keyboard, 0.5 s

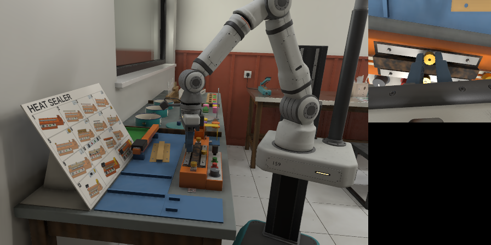R 27 320 837, 0 100 -1, -12 1 99, 18. Base. Camera 1201, 1 27 96, 100 -3 0

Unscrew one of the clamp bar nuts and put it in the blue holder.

> d1 r22 s15 e12 x18
